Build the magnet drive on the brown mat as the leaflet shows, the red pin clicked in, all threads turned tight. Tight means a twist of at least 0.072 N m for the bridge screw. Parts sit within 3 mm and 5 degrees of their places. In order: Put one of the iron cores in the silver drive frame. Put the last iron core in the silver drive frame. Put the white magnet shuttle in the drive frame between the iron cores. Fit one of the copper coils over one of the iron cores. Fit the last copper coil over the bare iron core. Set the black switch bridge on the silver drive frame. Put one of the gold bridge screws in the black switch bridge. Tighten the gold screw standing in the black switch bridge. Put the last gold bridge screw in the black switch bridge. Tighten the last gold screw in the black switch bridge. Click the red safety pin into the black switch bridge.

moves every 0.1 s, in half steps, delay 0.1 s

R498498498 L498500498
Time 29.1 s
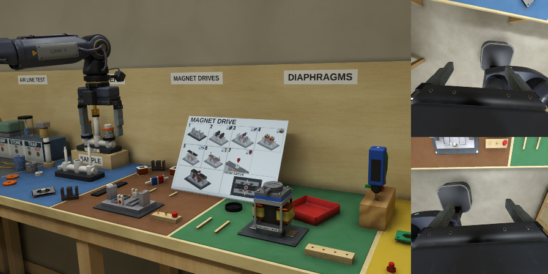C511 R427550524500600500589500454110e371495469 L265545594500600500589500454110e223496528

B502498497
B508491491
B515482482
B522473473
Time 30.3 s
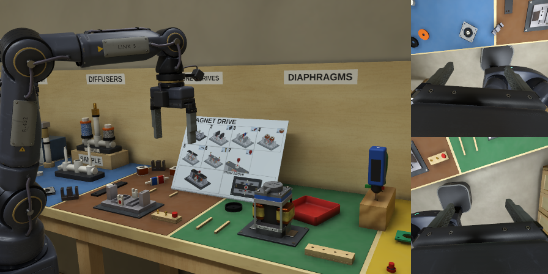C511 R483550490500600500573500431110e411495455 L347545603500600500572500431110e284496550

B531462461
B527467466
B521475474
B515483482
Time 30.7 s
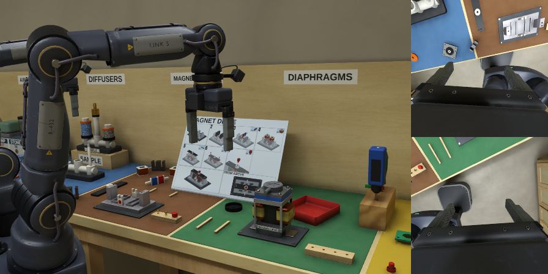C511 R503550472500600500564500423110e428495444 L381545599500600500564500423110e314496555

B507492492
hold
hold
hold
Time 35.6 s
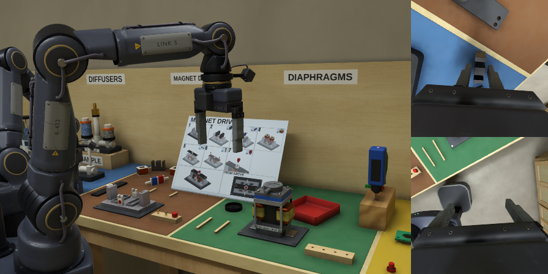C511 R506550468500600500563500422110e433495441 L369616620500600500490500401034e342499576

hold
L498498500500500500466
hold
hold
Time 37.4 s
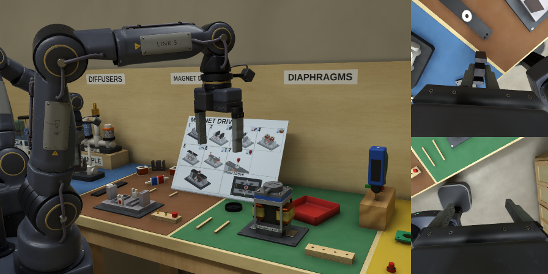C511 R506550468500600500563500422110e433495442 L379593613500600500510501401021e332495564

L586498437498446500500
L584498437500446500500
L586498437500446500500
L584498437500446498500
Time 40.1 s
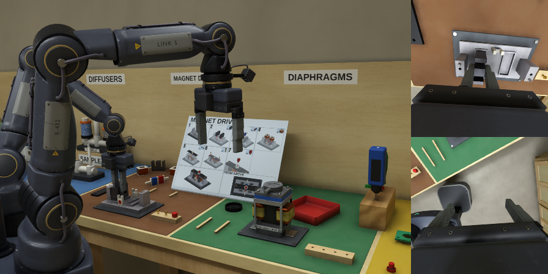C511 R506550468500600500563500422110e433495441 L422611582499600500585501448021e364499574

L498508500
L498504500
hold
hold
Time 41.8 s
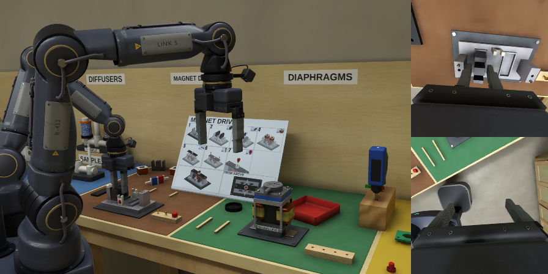C511 R507550468500600500563500422110e433495441 L422611582499600500585501448031e365499574

L505440535506498497500
L511450561508494497509
L516472592512490495500
L519494606514488495515
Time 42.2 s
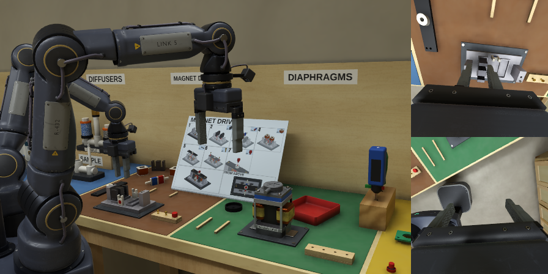C511 R506550468500600500563500422110e433495441 L424600592502600505587501450035e360498573

L520498612517488493500
L520498612517488493507
L518498612517488493500
L518498610517488493506
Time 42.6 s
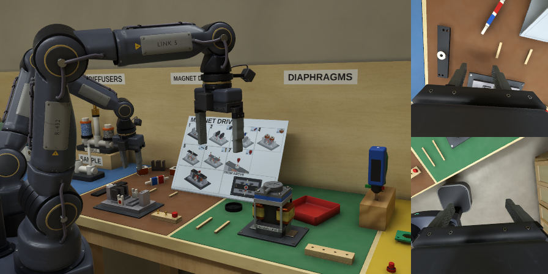C511 R506550468500600500563500422110e433495441 L429600617505599516591502459053e365501577

L520498610517488493500
L520498608517488493507
L520498610517488493500
L520498610517488493506
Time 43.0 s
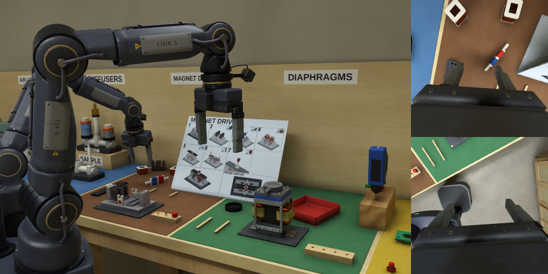C511 R506550468500600500563500422110e433495441 L433600641507596529595503468066e372506583

L520498612517488493500
L520496612517488493506
L518496610517488493500
L519504604517490493505
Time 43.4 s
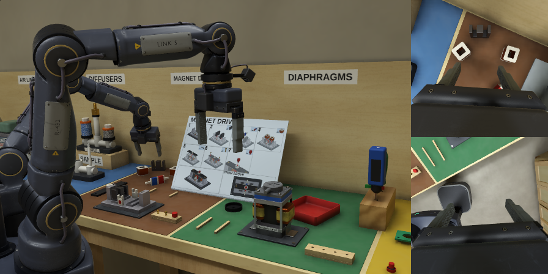C511 R506550468500600500563500422110e433495441 L438599666508591540597502477078e380515591

L518520594517490493500
L512532569512492495500
L505538533
L501534508
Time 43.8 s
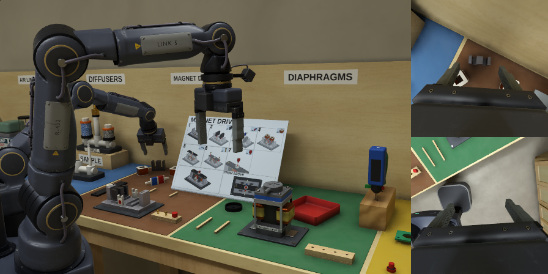C511 R506550468500600500563500422110e433495441 L441603683508587549599501483083e387528598

L500516500
hold
L500498498
hold
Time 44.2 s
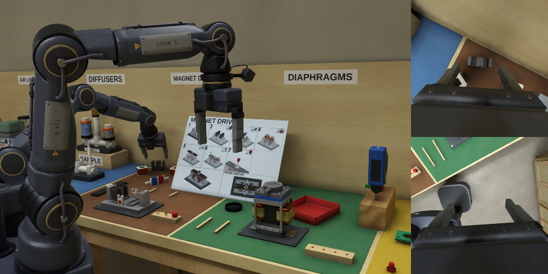C511 R506550468500600500563500422110e433495441 L441608684508587549599500483083e388530599

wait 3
L498498498
hold
hold
L500510504500500500488
L499522510
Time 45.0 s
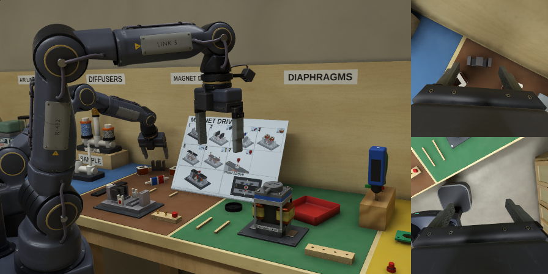C511 R506550468500600500563500422110e433495441 L442608684508587549599500483083e388530599

L499526514
L499524514
L501522512
L501520510
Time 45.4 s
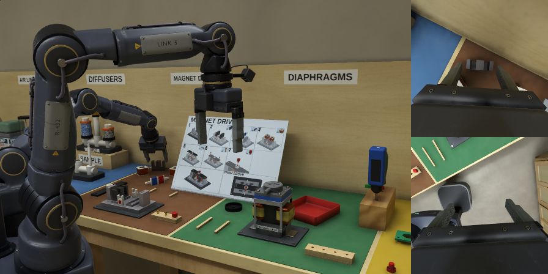C511 R506550468500600500563500422110e433495441 L442613687508587549599500483071e390535602

L499512506
hold
L498496500
L498496500500500500460
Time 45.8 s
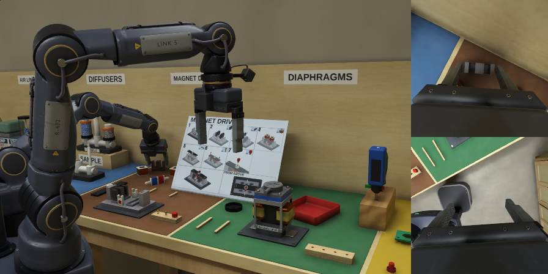C511 R506550468500600500563500422110e433495441 L442616689508587549599500483071e391538603

L498498500500500500460
L498500498500500498460
L498498498500500498460
L498498498500500500490
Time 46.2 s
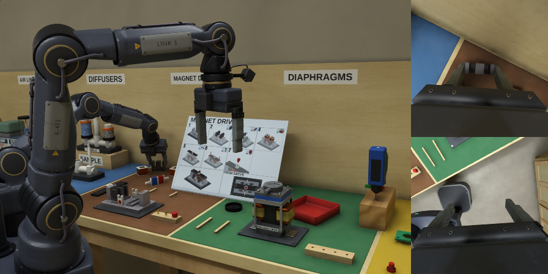C511 R506550468500600500563500422110e433495441 L442616689508587549599500483060e390538603

L498498498500500500490
L498498498500500500490
hold
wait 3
L498474498
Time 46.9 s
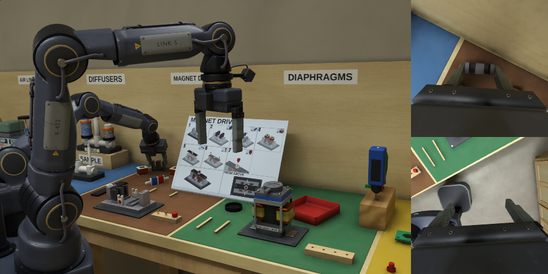C511 R506550468500600500563500422110e433495441 L442616689508587549599500483059e390538603

L498446498
L500416500
L499404494500502500500
L499412468500514500500
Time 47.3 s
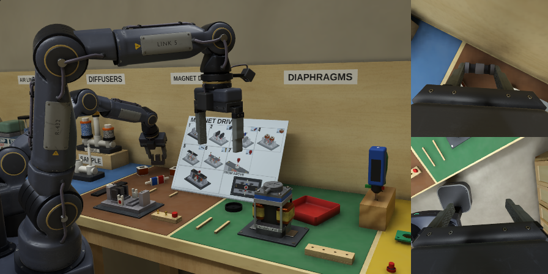C511 R506550468500600500563500422110e433495441 L442606689508587549599500483059e389534601

L500434438502530500500
L498462413502544500500
L497486397500550500500
L496498389498554500500
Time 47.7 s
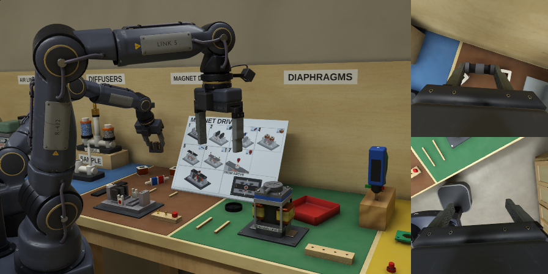C511 R506550468500600500563500422110e433495441 L442592677518586547593501463059e380519595

L496498391498554500500
L496498389500554500500
L496498387500554500500
L496498389500554500500
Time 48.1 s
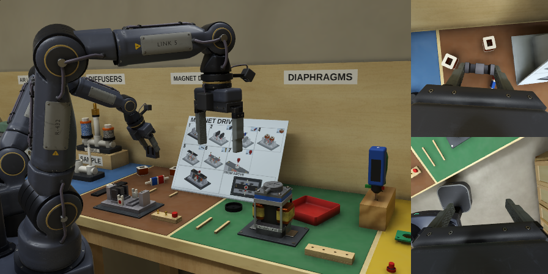C511 R506550468500600500563500422110e433495441 L442592653535587536571501429059e364508589

L494496387498554500500
L494498391498552502500
L494498389500554502500
L494498389500554500500
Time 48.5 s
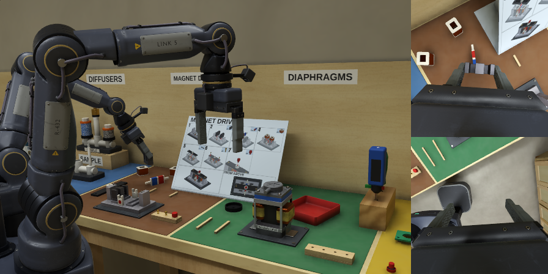C511 R506550468500600500563500422110e433495441 L441592628546587518536501407059e352504585

L492498387498554500500
L492498387498554500500
L492498387498554500500
L492496391498552500500
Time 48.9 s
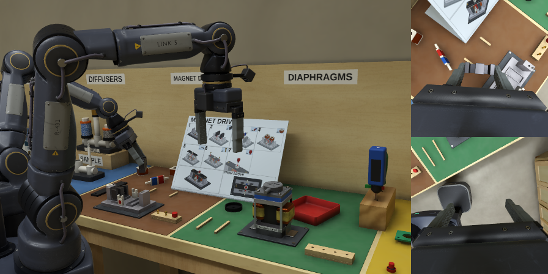C511 R506550468500600500563500422110e433495441 L439592603549587499496501400059e346502583

L490498389498554500500e491504507
L491508401500550500500e501510516
L491520419500542500500e510512519
L495536449498524500500
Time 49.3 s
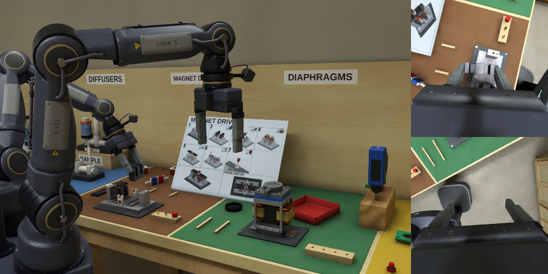C511 R506550468500600500563500422110e433495441 L437593580544587480457501410059e344502583

L496550476
L497550494
L498540498500500500500
L498520500
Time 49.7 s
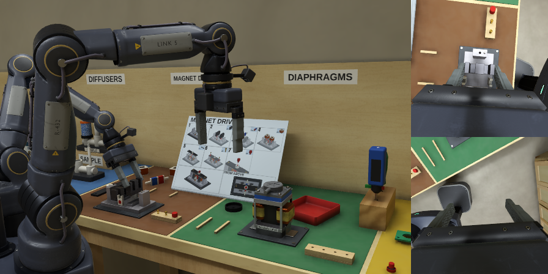C511 R506550468500600500563500422110e433495441 L437603573542587474448500415059e349506589

hold
hold
hold
L498498500
L498502500
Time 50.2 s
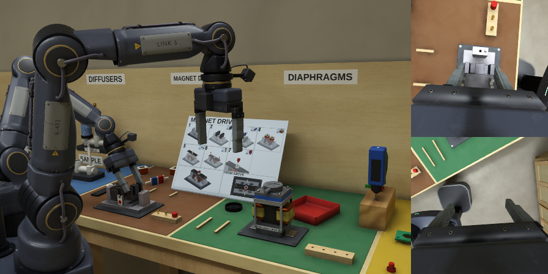C511 R506550468500600500563500422110e433495441 L436606573542587475448500415059e350507590

L498506500
L498508498
L498510500
L498508500
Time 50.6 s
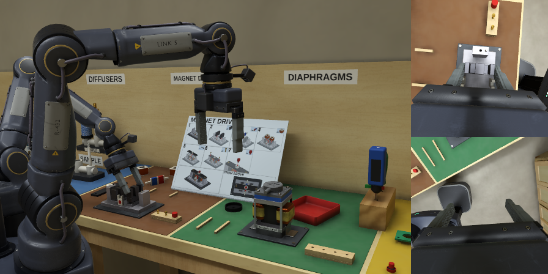C511 R506550468500600500563500422110e433495441 L437608573542587474448500415059e351508591

L498508500
L498508500
L498506500
L498502500
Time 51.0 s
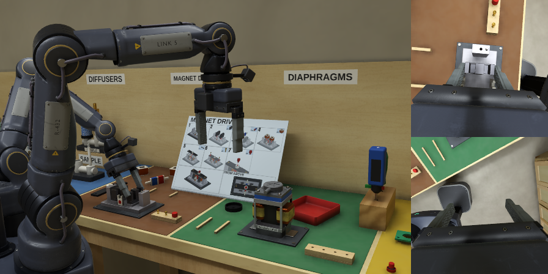C511 R506550468500600500563500422110e433495441 L437611573542587474448500415059e352509592

hold
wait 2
L500500498500500500510
hold
hold
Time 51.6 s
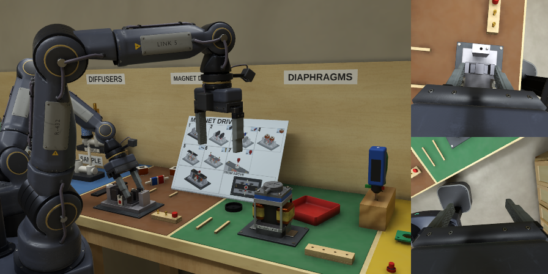C511 R506550468500600500563500422110e433495441 L437611573542587475448500415059e353509593

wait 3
L498498500
hold
L498496500
L498482500
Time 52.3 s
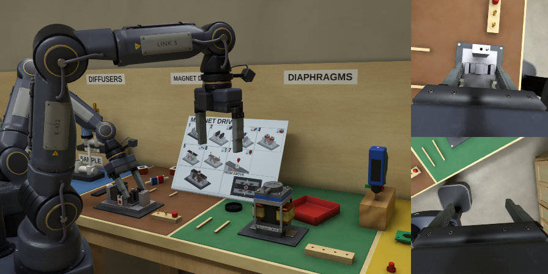C511 R506550468500600500563500422110e433495441 L437611573542587475448500415069e353509593

L498464500500502498497
L499450512504512498500
L501444532508528501500
L507460557514550501500
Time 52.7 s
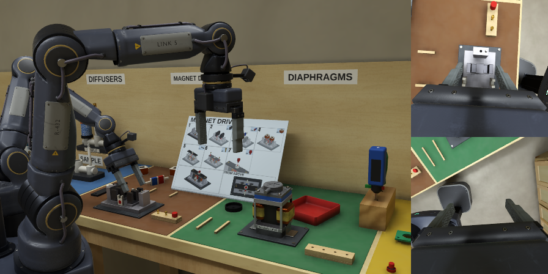C511 R506550468500600500563500422110e433495441 L437604574541587474444502417069e349507590

L511484581522572502500
L513498596526584500488
L511502599528586501482
L509502599528584501500
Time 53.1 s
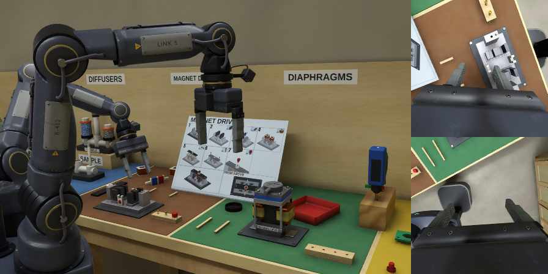C511 R507550468500600500563500422110e433495441 L440599591526592471411511455054e352514599

L513500602528586501494
L513502602528586501500
L515502602528586501494
L515502604530586501500
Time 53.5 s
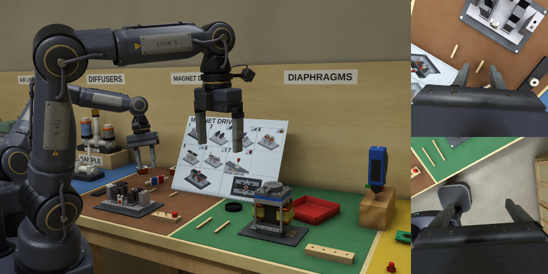C511 R506550468500600500563500422110e433495441 L442600613509597479403513520042e363526607

L515502602530586501497
L514518586524572500500
L511542559516548499500
L505552533510526499500
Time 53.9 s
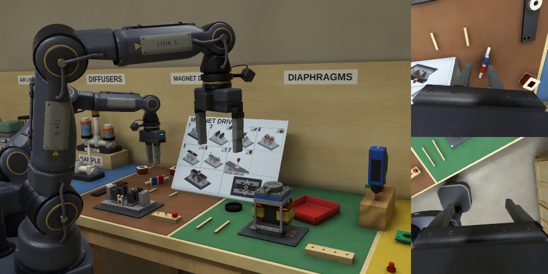C511 R506550468500600500563500422110e433495441 L446602634500600495432504573033e372534610

L501548510
L500530498502502500500
L498510498
hold
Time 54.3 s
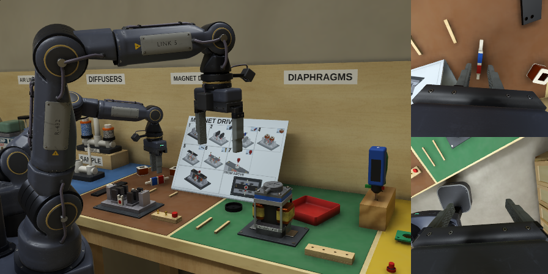C511 R506550468500600500563500422110e433495441 L447612639500600499441500581033e374539612

L498498500
L498500500500500498488
L498512500
L498528498
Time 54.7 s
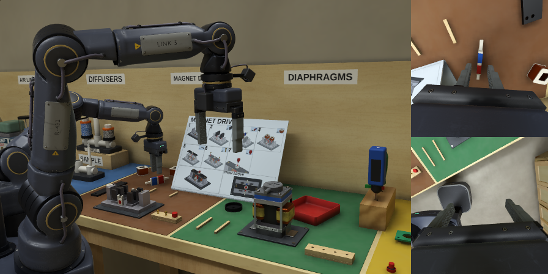C511 R506550468500600500563500422110e433495441 L447612639500600500441500581033e374539612

L498536498
L500536498
L498522498
L498508498
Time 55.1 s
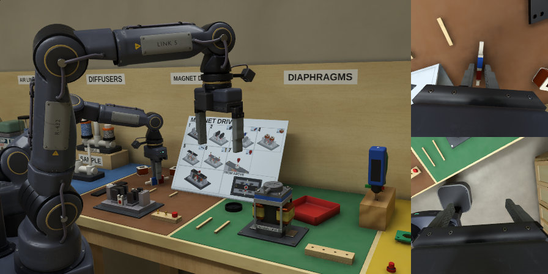C511 R506550468500600500563500422110e433495441 L447618639500600500441500581021e375542613

hold
L498498498500500500478
hold
hold
hold
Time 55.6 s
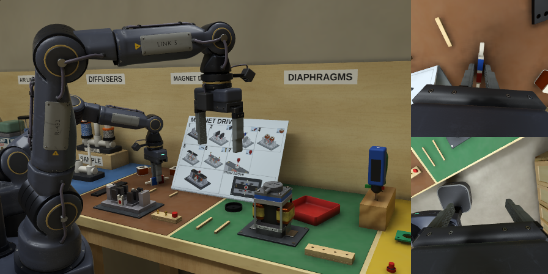C511 R506550468500600500563500422110e433495441 L447621639500600500441500581021e375542613

hold
hold
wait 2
L498474500
L498448500
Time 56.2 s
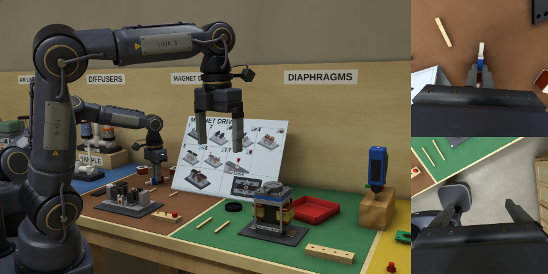C511 R506550468500600500563500422110e433495441 L447620638500600500441500581009e375542613

L500420498e497476490
L498408496500496500500
L493416487500480500500
L490438473500460500500
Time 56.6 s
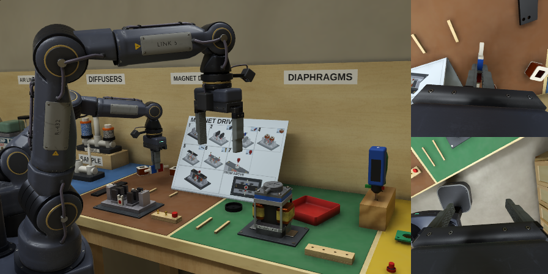C511 R506550468500600500563500422110e433495441 L447605638500600500440500580009e373536611

L489464461500438502500
L486486455500424502500
L484496450500416500500
L485498448500414500500
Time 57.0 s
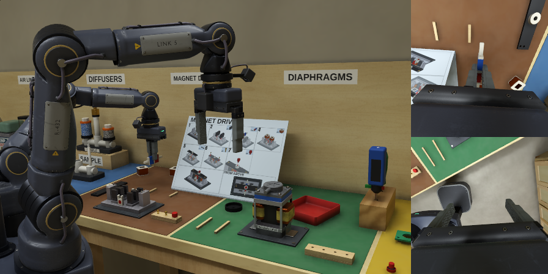C511 R506550468500600500563500422110e433495441 L444597631500600500412500547009e370528606

L483498446500412500500
L485498448500416500500e486470479
L485498448500414500500
L483498448500412500500
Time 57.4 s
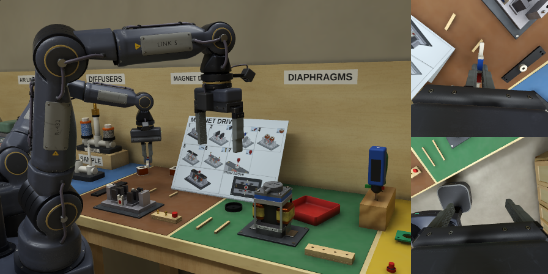C511 R506550468500600500563500422110e433495441 L441597619500600500401500485009e367520601

L483496448500414500500
L485498448500414500500
L485498448500414500500
L485498446500412500500
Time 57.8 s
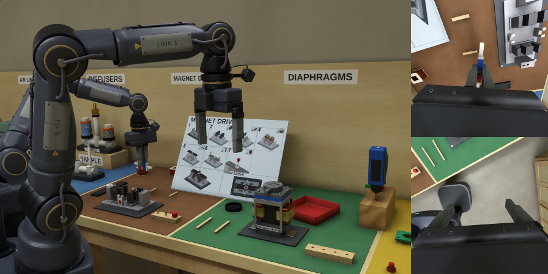C511 R506550468500600500563500422110e433495441 L438597608500600501431501428009e365512594

L483498448500414500500
L483498448500414500500
L485498448500414500500
L485498448500416500500
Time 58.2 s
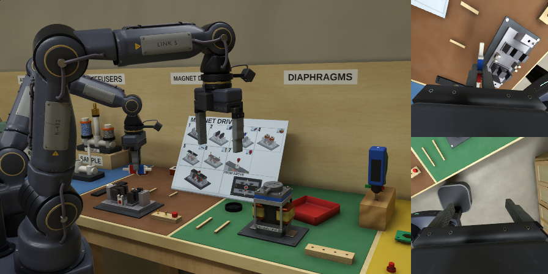C511 R506550468500600500563500422110e433495441 L435597597500600501491501400009e364506586

L485496448500414500500
L484498450500414500500e496486478
L484502454500416500500
L486508459500422500500
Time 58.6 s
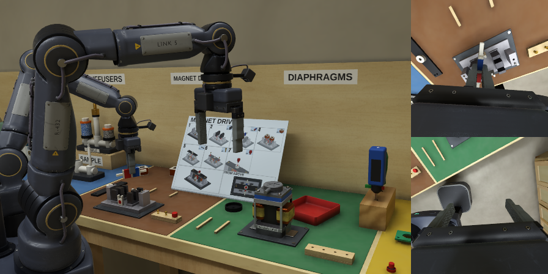C511 R506550468500600500563500422110e433495441 L432597585499600501553501415009e362502580

L489522467500442500500
L492536475500466500500
L495540488500486500500
L496538496
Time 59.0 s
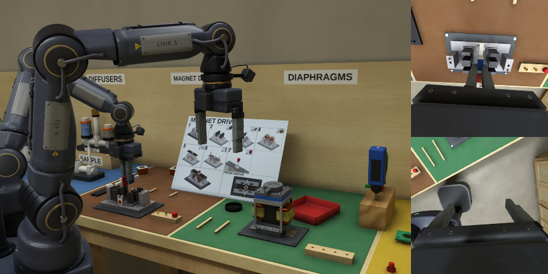C511 R506550468500600500563500422110e433495441 L430600579499600501583502444009e364501577

L496524500
L498506500500500500500
L498498500
hold
hold
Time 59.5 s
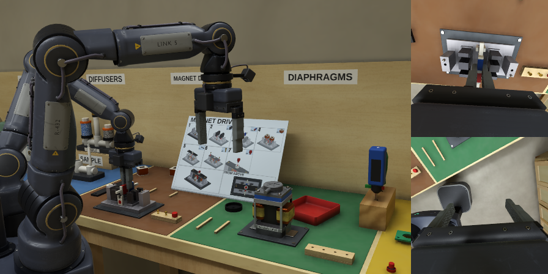C511 R506550468500600500563500422110e433495441 L429607578498600501585502447009e367502578

hold
hold
L498498502
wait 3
L498502500
L496506500
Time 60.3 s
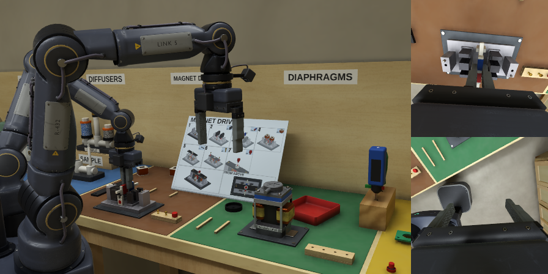C511 R506550468500600500563500422110e433495441 L429607578498600501585502447009e367502578

L496508500
L498510500
L498510498
L498510498
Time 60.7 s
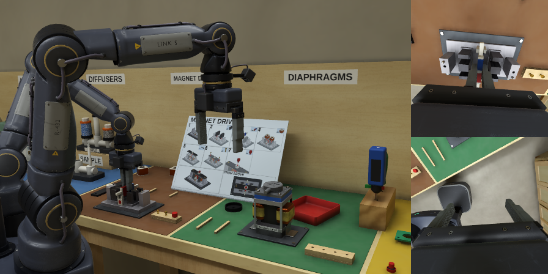C511 R506550468500600500563500422110e433495441 L429609578498600501585502447009e368502579

L498510500
L498510500
L498510500
L498508500
